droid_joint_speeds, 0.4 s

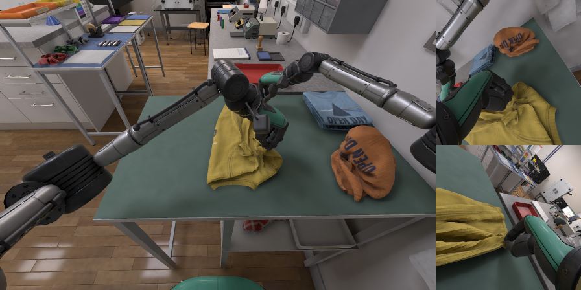R joints 83 34 -78 58 92 -45 -25, 702 -175 948, 15 3 -99, 75 65 14, 0, tips 11 46 122, 17 56 126, 4 56 127, -13 48 122, -27 50 110. L joints 64 12 -59 98 62 -76 -2, 438 -126 979, 0 -1 -100, -29 96 -1, 0, tips 16 -52 119, 21 -57 125, 4 -54 125, -12 -51 122, -27 -53 109. Torso joints 271. Base. Head 0 42. Camera 125 0 1324, 68 0 -74, 0 -100 0

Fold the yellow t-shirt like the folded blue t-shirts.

[0.00, -0.06, -0.02, -0.01, -0.05, 0.02, 0.07, 1.00, 0.000, 0.000, 0.000, 0.000, 0.000, 0.000, 0.000, 0.000, 0.000, 0.000, 0.000, 0.000, 0.000, 0.000, 0.000, -0.05, 0.18, 0.03, 0.15, -0.01, -0.06, 0.05, 1.00, 0.000, 0.000, 0.000, 0.000, 0.000, 0.000, 0.000, 0.000, 0.000, 0.000, 0.000, 0.000, 0.000, 0.000, 0.000, 0.000, 0.000, 0.000, 0.000, 0.00, 0.00]
